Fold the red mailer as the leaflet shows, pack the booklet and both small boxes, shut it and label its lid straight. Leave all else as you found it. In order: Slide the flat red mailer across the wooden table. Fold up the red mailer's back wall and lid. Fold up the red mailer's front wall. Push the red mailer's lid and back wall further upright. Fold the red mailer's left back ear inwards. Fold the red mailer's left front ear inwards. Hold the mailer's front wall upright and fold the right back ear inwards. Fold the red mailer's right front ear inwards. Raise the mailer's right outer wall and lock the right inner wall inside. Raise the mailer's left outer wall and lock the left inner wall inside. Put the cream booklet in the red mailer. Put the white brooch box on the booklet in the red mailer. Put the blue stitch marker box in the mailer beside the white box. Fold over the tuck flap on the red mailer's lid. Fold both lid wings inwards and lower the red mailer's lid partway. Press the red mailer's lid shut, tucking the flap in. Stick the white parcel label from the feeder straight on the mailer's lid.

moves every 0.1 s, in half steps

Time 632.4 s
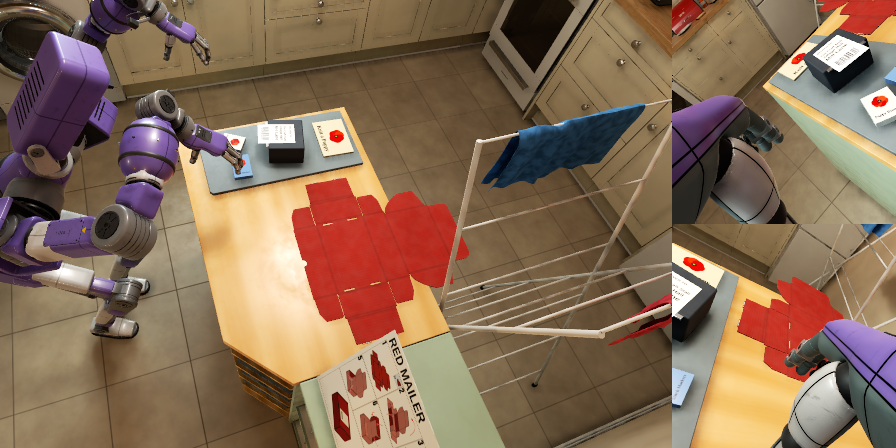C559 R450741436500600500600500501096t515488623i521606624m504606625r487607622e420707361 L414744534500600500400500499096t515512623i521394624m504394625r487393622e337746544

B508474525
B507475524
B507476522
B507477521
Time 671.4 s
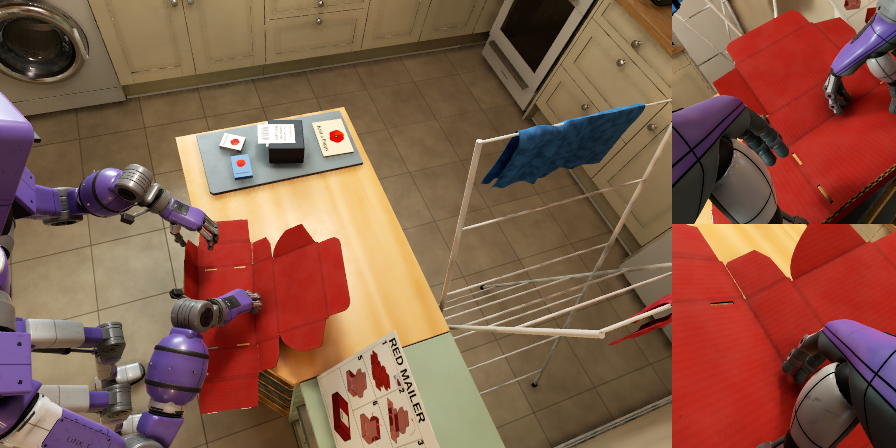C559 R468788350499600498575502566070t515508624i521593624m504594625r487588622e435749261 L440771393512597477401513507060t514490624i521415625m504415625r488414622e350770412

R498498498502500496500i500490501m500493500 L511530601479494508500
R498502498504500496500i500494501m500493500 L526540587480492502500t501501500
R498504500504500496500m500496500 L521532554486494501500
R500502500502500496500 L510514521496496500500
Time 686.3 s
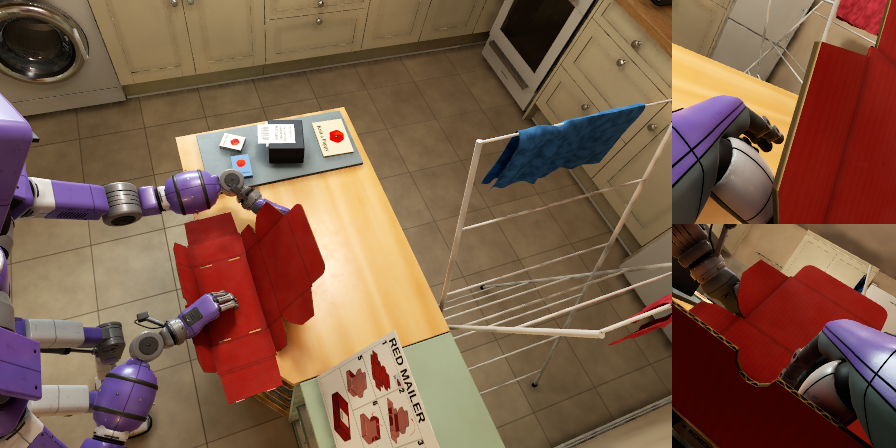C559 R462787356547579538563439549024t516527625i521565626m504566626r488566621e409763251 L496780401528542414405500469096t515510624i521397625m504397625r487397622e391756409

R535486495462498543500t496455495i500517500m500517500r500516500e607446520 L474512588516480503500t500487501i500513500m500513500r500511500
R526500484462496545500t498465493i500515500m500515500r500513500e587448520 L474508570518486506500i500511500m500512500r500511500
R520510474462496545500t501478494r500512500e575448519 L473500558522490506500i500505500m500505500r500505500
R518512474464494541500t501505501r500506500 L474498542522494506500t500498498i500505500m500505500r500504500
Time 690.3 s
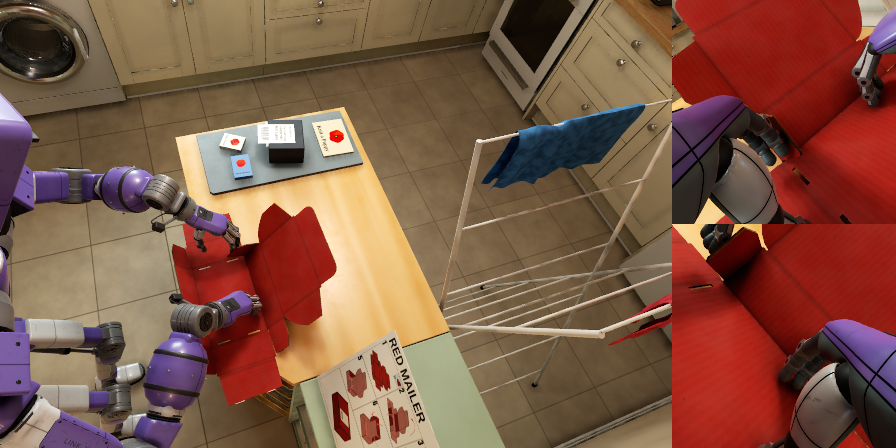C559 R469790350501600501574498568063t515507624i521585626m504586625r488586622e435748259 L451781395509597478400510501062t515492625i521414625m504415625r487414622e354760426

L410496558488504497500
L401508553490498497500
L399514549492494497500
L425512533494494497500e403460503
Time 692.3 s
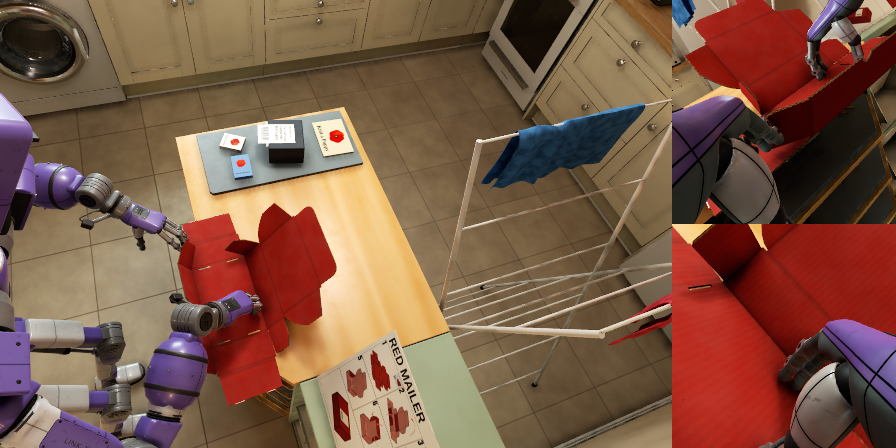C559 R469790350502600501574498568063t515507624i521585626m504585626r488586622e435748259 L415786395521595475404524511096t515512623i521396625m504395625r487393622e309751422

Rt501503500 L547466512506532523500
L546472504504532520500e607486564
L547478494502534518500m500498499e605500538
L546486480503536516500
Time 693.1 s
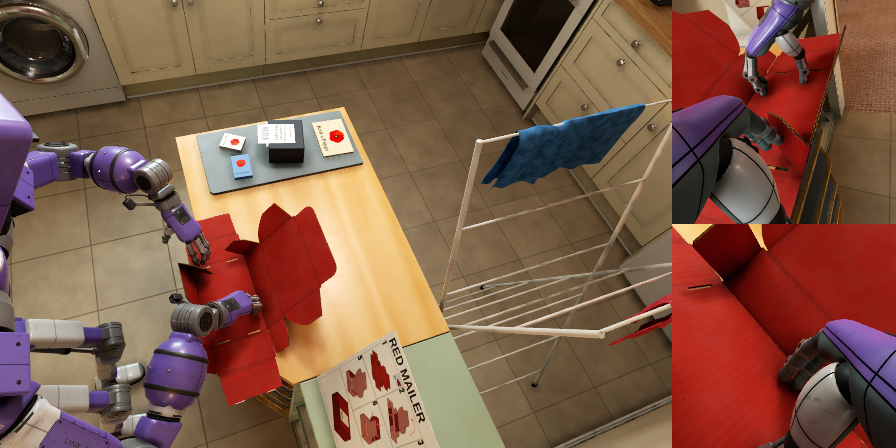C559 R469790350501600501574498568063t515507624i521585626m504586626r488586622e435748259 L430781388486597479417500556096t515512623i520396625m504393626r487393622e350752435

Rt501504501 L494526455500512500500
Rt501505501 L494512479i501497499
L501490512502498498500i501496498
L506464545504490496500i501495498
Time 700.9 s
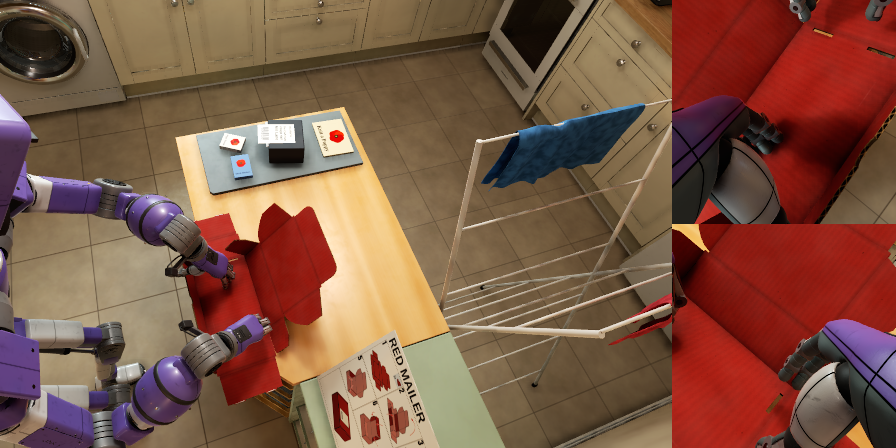C559 R477783333491598517579497561059t516512625i521586626m504586626r488586622e409771272 L446785371464593501407464502096t515520620i521394624m504398625r487393622e385758413

R560490413524506528500 Lt500483506m500492501
R564490417525502530500 Lt500483505m500491500
R565494428523502530500 Lt500480506m500490500
R568502464516502526500 Lt501479506m500490500
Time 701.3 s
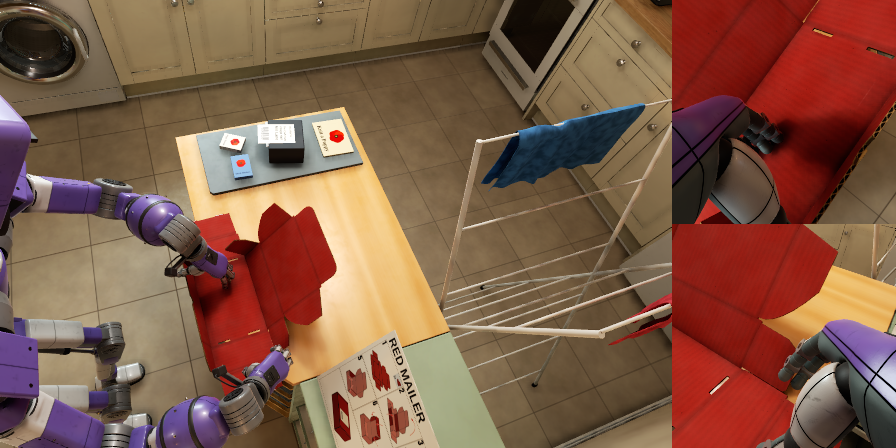C559 R489781317471589534581504559061t515509625i521586626m504586626r488586622e418765266 L446785371463593501407463502096t514517621i521394624m504397626r487393622e385758413

R570512504508504519500t500499500 Lt501479506m500489500
R576520525504504518500 Lm500489499
R569522534503504516500 Lm500488499
R539518560501504508500 Lm500488498
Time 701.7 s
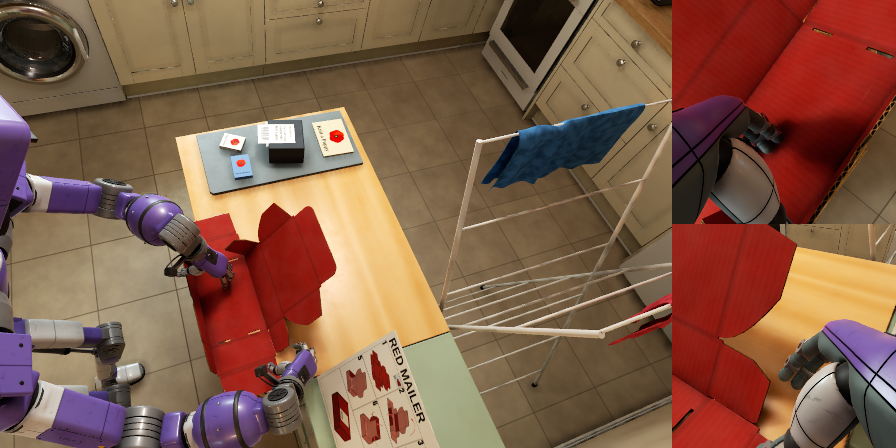C559 R502783321460583538581512558062t515508625i521586626m504586626r488586622e432756274 L446785371463593501407463502096t514517621i521394624m504397626r487393622e385758413

R503512577500500502500 Lm500487498
R468500541500490498500 Lm500486498
R440486493501480494500 Lt500492501m500484498
R426480475497482486500 Lt500494501m500484498
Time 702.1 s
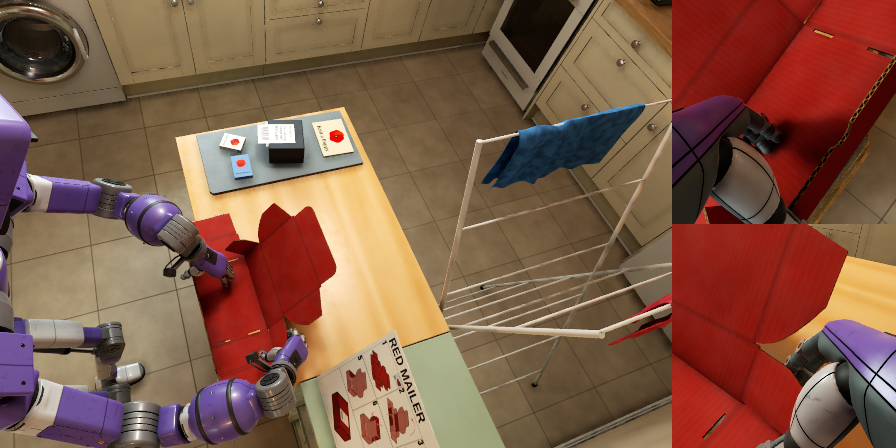C559 R494782328459584535576510565063t515508625i521587626m504586626r488586622e430758276 L446785371465594501406465502092t516503625i521394624m504398625r487393622e384758413

R425476485492488475500 Lt500497501m500483498
R430484502489492469500e432542472 Lt500499500m500482497
R442494517489496467500i500498500 Lt499500500m500481497
R450504538489498469500 Lt499500500m500480497
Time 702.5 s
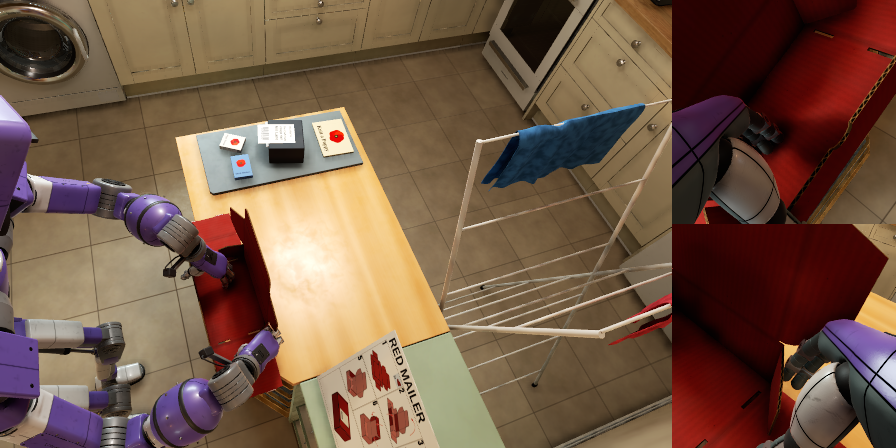C559 R482779328477593528574498567063t515508625i520586626m504586626r488586622e416767270 L446785371466594501406466502093t516504625i521394624m504398625r487393622e384759414

R459508553488500473500i501498500 Lt499502499m500479496
R469512555490506479500 Lt499503499m500478496
R481510536493508487500 Lt499503498m501478496
R493498483502500496500 Lt499503499m501477496
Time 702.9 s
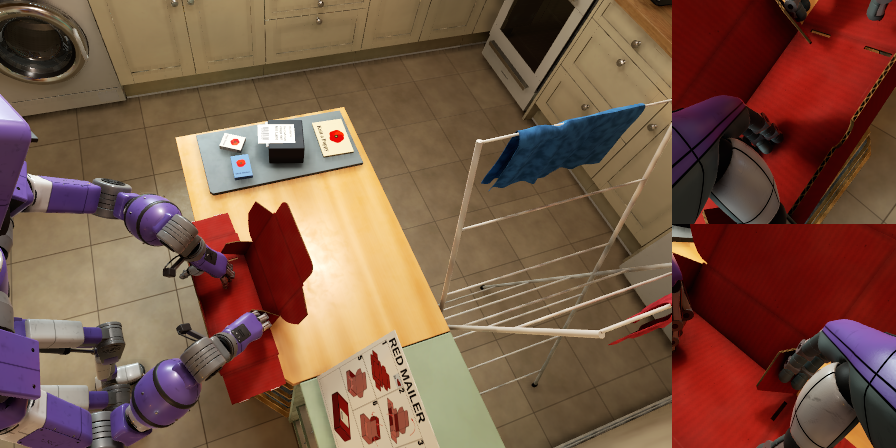C559 R475781337494597521576491565062t515508625i521584626m504586626r488586622e408771272 L446785371466594501406466502096t515508624i521394624m504397625r487393622e384759414

R500486428510490505500 Lt500503499
R489492399509490507500e472490431 Lm500477495
R469504395508496505500i500501500e444496433
R457514396508504503500 Lt500499500m501476495
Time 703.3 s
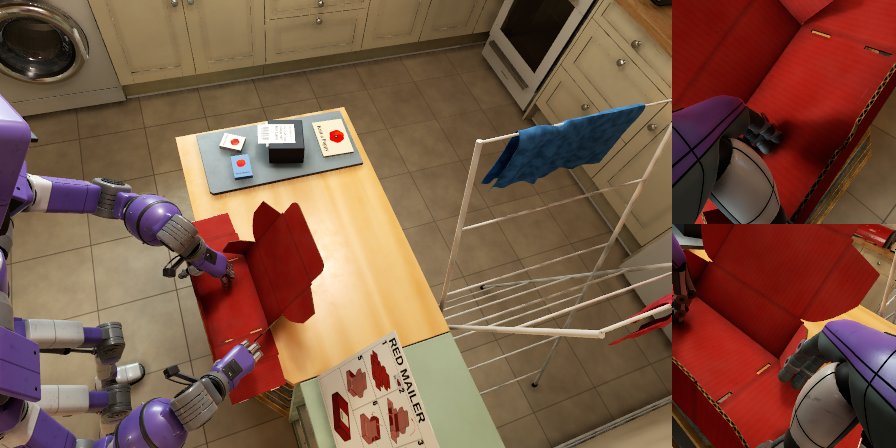C559 R470779316490596528573488567062t515508625i521585626m504586626r488586622e401770259 L446785371466594501406466501096t515511623i521394624m504397625r487393622e384758414

R456516404508506503500 Lt500497500
R470512429506504503500 Lm501476494
R486508459504502502500 Lm501475494
R496506482502502502500 Lt500499501
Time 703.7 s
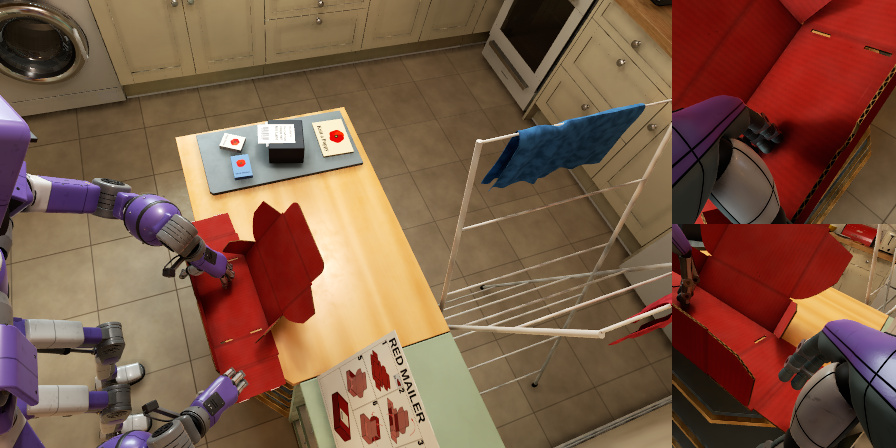C559 R464781303491594532575486564062t515508625i521585626m504586626r488586622e388769250 L446785372466594501406466501096t516508623i521394624m504397625r487393622e384758414

hold
Lm500475493
Lt500498500m500474493
Lt499499499
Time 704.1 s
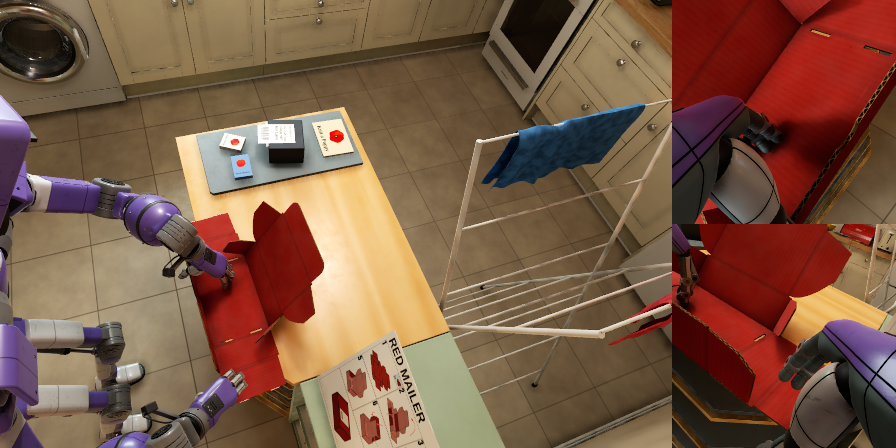C559 R464781302490594532576486564062t515508625i521585626m504586626r488586622e387769250 L446785371466594501406466501096t516508623i521394624m504396625r487393622e384758414

hold
R506504503 Lt499499500
R508504503 Lt499500500m501474493
hold
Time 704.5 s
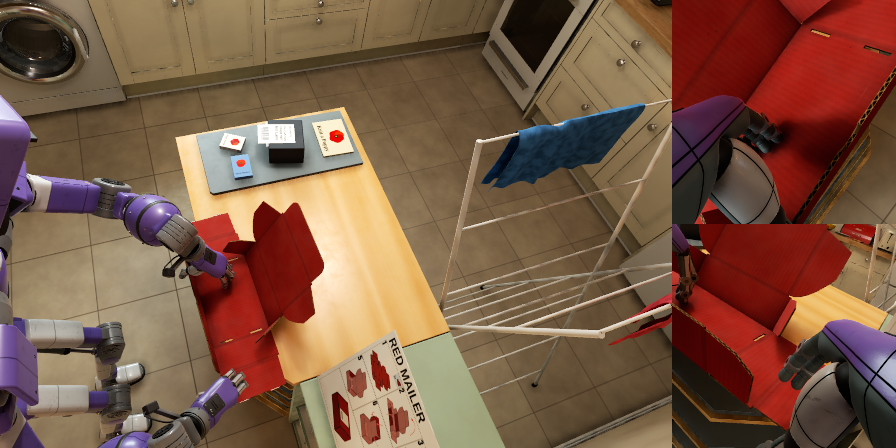C559 R464782303490594532576486564062t515508625i521585626m504586626r488586622e388769250 L446785371466594501406466501096t515508623i521394624m504396625r487393622e384758414

Lt500499500
hold
hold
hold
Lt501500500m501473492
hold
hold
Lm501473493
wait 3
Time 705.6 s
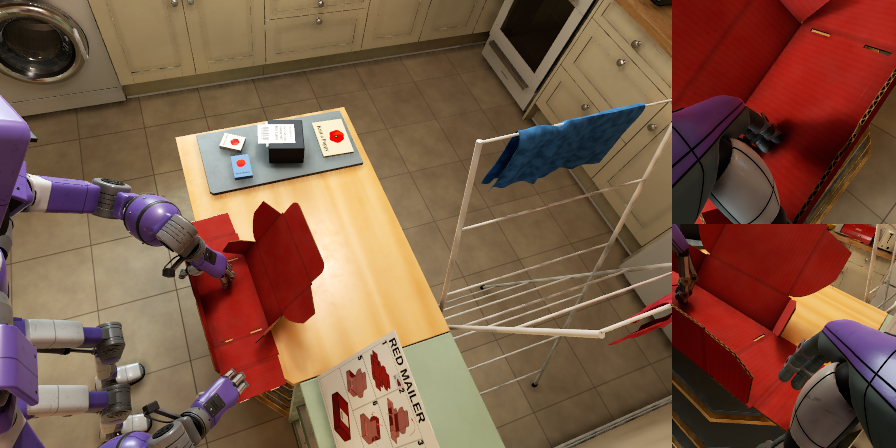C559 R464782303490594532576486564062t515508625i521585626m504586626r488586622e388769250 L446785371466594501406466501096t516508623i521394624m504396625r487393622e384758414

R477506486497500506500t500495500i500505500m500505500r500505500 L504524500499502512500t499492503i500507501m501482496r500505500
R452510472497502508500t500490500i500511500m500510500r500511500e453498486 L510526501499502514500t499491504m500483497
R443512467497502510500t500485500i500515500m500515500r500513500e439496486 L510526501i500506501m500483497
R442512475497502510500t500484498i500513499m500516499r500513500e441494489 L506524501499500512500t499492502m500481498r500504500
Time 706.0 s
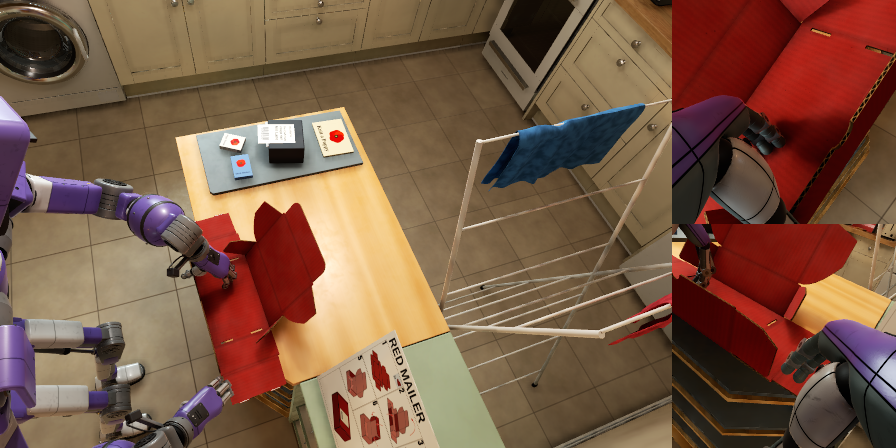C559 R454783297486594530577491563087t515496625i521598626m504598626r488597622e380768248 L447785371464593501407464502093t515508624i521401625m504398624r487398622e385758413

R439512513t500489498 L504526500t499493502i500503501m500490500r500501500
R449508552i500506499m500506500r500507500 Lt500490502i500506501m500502501r500506500
R497500554498494502500r500505500 Lt500484502i499509501m500506501r500507500
R549496539498484502500r500503500 Lt500479503i499510501m500507501
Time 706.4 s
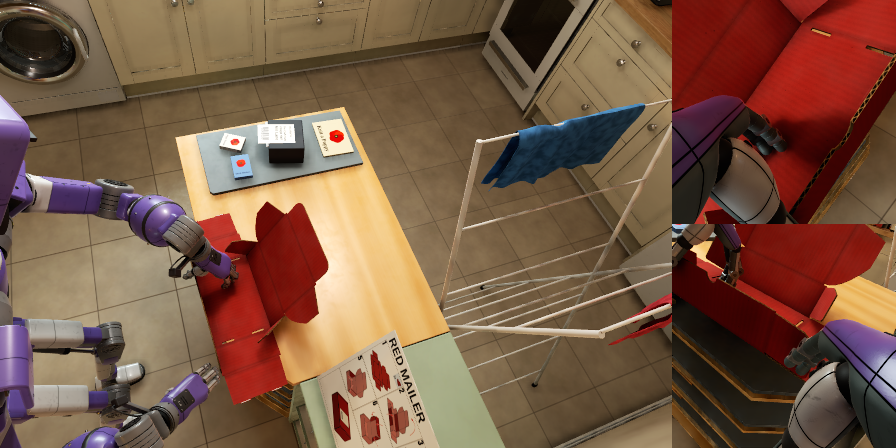C559 R448784305483594529575493565096t515488623i521606624m504606626r487607622e373769249 L448786371464593501407464502087t516507624i521408626m504400623r487405622e386758412

R568494528496474500500e606500504 Lt500482503
R564494526494466499500e610492504 Lt499488502i500501500m500504502
R556494527492462499500e604484507 Lt500492502i500496500
R551494533492462497500m500502499 Lt499495502i501495500m500499502
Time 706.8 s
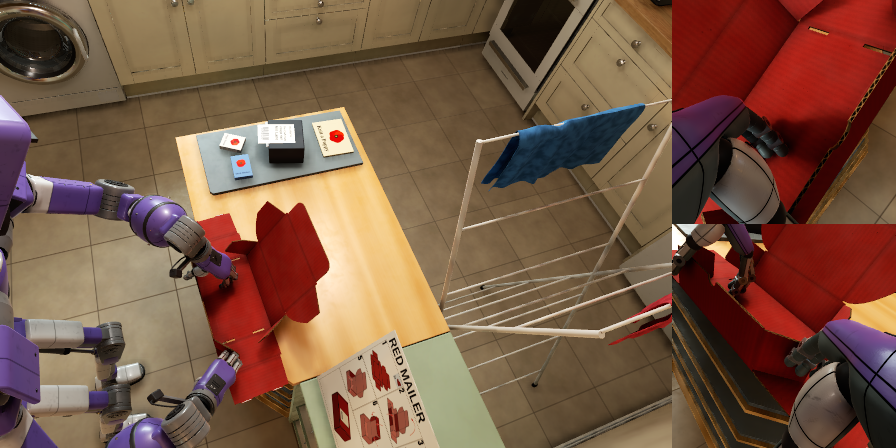C559 R460783310477596519556497583096t515488623i521606624m504605626r487607622e396767250 L448786371463593501407463502083t516507624i520412627m504404624r488407622e386758412

R543496538494462497500 Lt499496501i501494500m500498502
R530500543494462497500 Lt499495501i501493499
R513506553496462498500 Lt500491502
R494512562496464498500i500504499 Lt500489502i500496499m500499501
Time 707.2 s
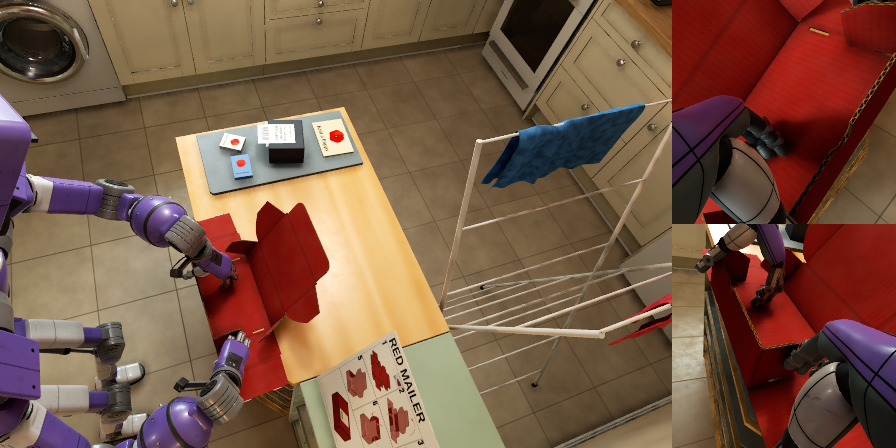C559 R465783320475596508530499595096t515488623i520603625m504607625r487607622e413764256 L448786371463593501407463502085t516509624i521412626m504405624r488407622e386758412

R471516558498470498500 Lt499492502i500495499m500498501
R456514542500480498500i501504499 Lt499494501i500494499m500497501
R474508516 Lt499496501i500493499
R509498489504504498500 Lt499496501
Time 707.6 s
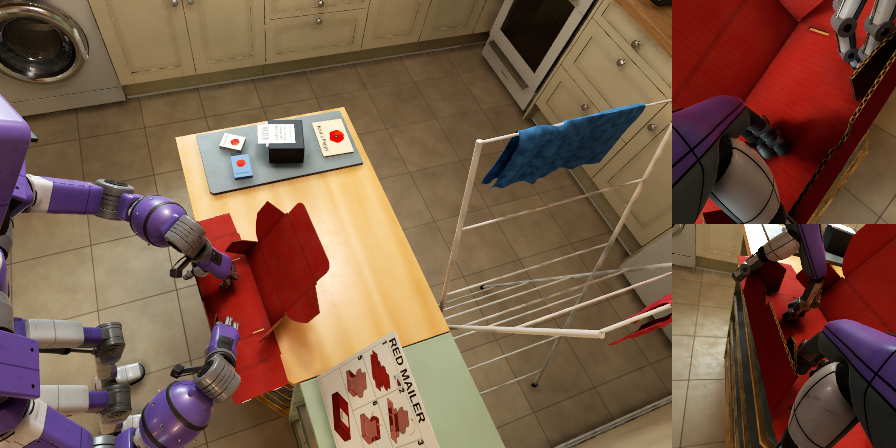C559 R458785327476597505518500598096t515488623i521607624m504607625r487607622e414765260 L448786371463593501407463502084t516508624i521411626m504405624r488407622e386758412

R542488458508518497500i501500500 Lt499498501i500493500m500497502
R554480433510532497500e483496468
R534480411511544513500i500499500e465500461 Lt499496501
R503484400515552533500 Li500492499m500496501
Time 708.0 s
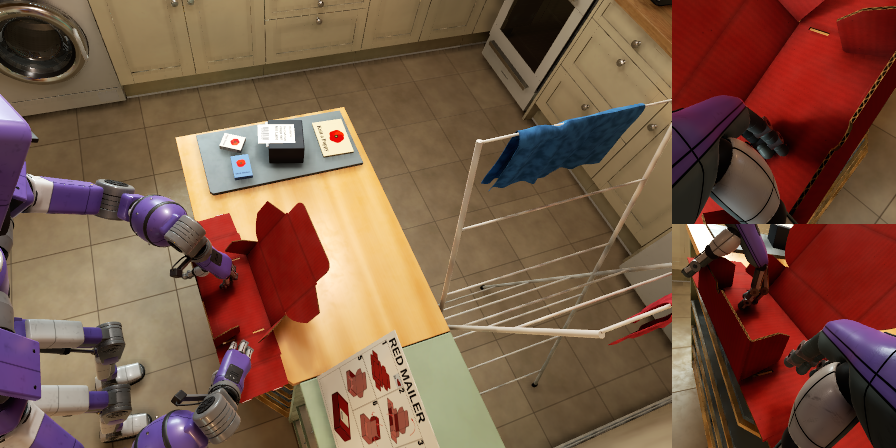C559 R466781311474594520544493589096t515488623i521604625m504607625r487607622e410764253 L448786371463593501407463502087t516511623i521412627m504405624r488407622e386758412

R467504423528554547500 Lt499490502i500494499m500498501
R442522451539554554500 Lt499487503i500497500m500499501
R430530470545552558500 Lt499490502i500495499m500498501
R430534476547552556500e379530531 Lt499493501i500494499m500497501
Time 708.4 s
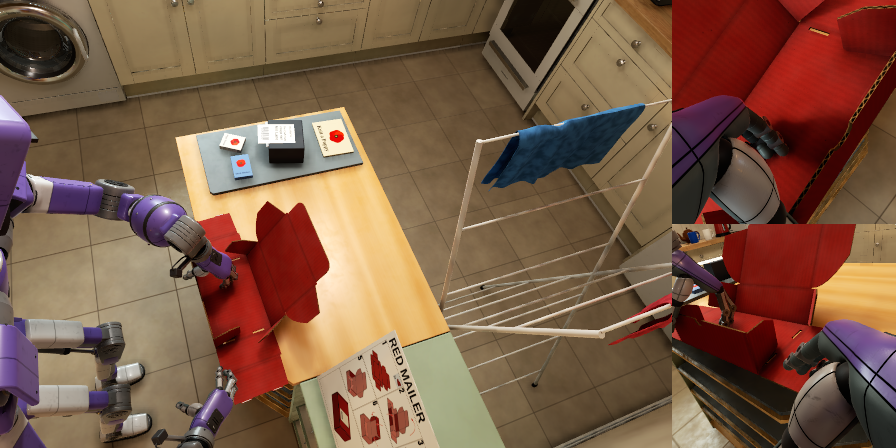C559 R453783302456568559578496562096t515488623i521602625m504607625r487607622e389769250 L448786371463593501407463502084t516508624i521412626m504405624r488407622e386758412

R439550488550550549500 Lt499495501
R451568504551548537500e388518558 Lt499497501i500493499
R464590519552548523500e405508552 Lt499498501
R477596528549544510500e434502546 Lt499497501
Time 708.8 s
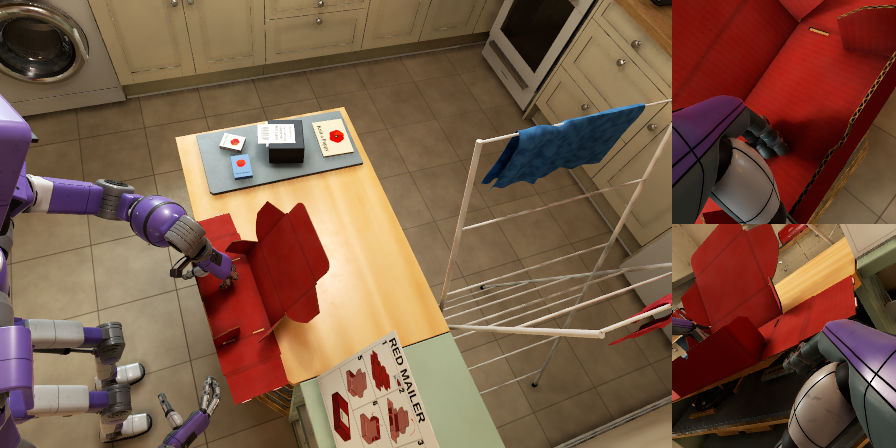C559 R443797304472528592596498529096t515488623i521602625m504607625r487607622e365773261 L448786371463593501407463502087t516510624i521411626m504405624r488407622e386758412

R488572523532530505500e467502531 Lt499496501m500496501
R495538514514516503500e487500513 Li500493499
R499514506 Lt499496501
hold
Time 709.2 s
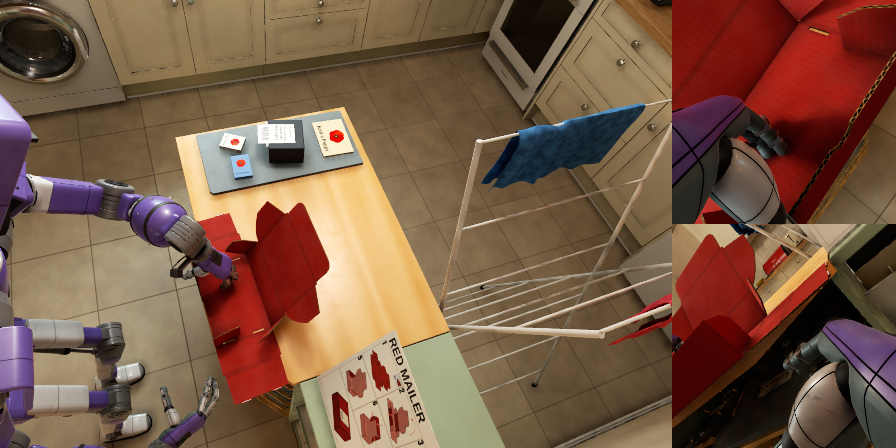C559 R443804307482517597598497518096t515488623i521602625m504607625r487607622e360773265 L448786371463593501407463502087t516510624i521411626m504405624r488407622e386758412

Li500492500
hold
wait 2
Lt499497501
R502500498
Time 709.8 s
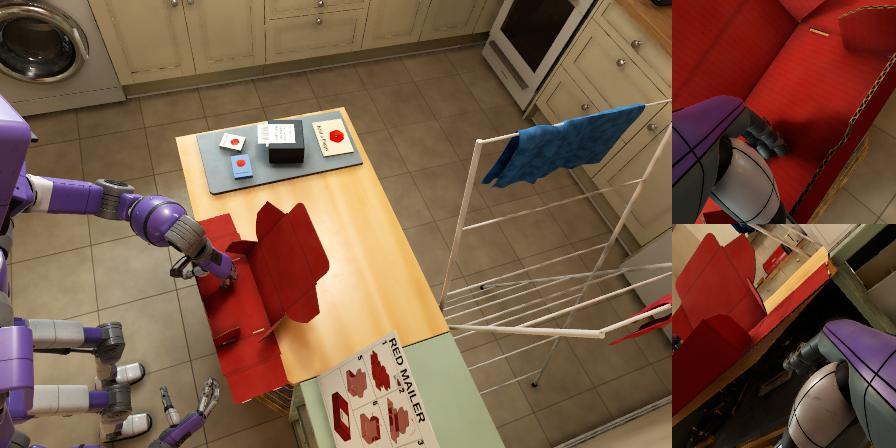C559 R443804307482518597598497519096t515488623i521602625m504607625r487607622e360773265 L448786371463593500407463502088t516511623i521412627m504405624r488407622e386758412

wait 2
Lt500491502i500494499m501498501
Lt500485503i500498499m501499501
Lt500478504i500502500m501501501
Lt499485503i500499500m500500501
Lt499490502i500497500m500499501
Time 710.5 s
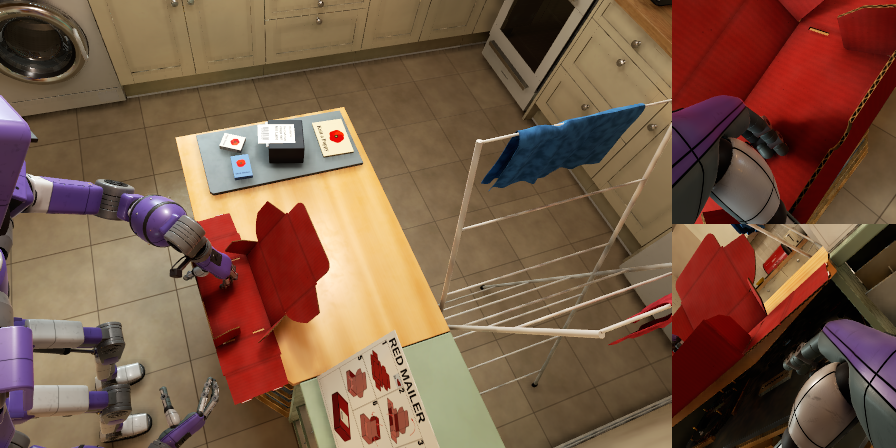C559 R443804306482518597598497519096t515488623i521602625m504607625r487607622e360773265 L448786371463593501407463502086t516509624i521411626m504405624r488407622e386758412

Lt499493502i500497500
Lt499495501i500496499m500498501
Lt499495501i500495499
Lt499494501i500494499m500497501
Lt499496501
Li500493500
Lt499498501
hold
Li500492499
hold
Lt499491502i500494499m500497501
Lt499485503i500498500m500499501
Lt499481503i500501500m500501501
Lt499487502i500498500m500499501
Lt498492502i500496500m500498501
Lt498496501i500495500
Lt498497501m500497501
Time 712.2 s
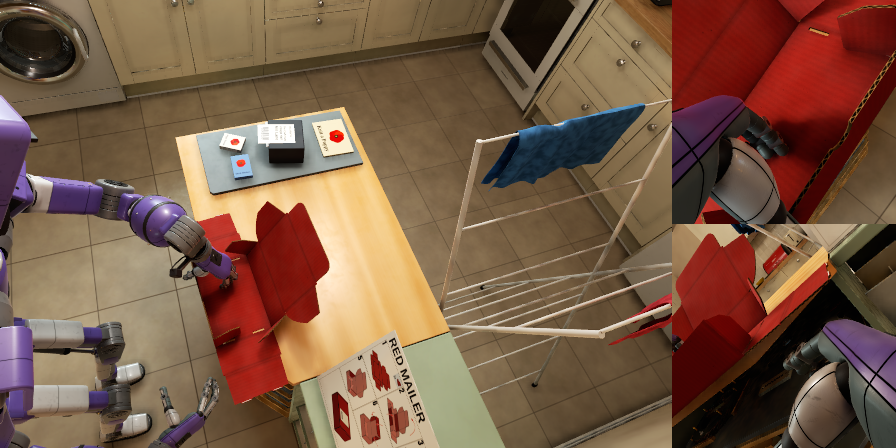C559 R443804306482518597598497519096t515488623i521602625m504607625r487607622e360773265 L448786371463593500407463502085t516508624i520411627m504405624r488407622e386758412

Lt499496501i500494499
Lt499497501i500493499
hold
Lt499496501
hold
Lt499489502i500496499m500498501
Lt499485503i500498500m501499501
Lt499489502i500497500
Lt498492502i500496500m500498501
R504502502t500506501i500501500m500498500r500498500 Lt498496501i500494499m500497501
R525502512t500507501i500497500m500494500r500495500e519502488 Lt498497501
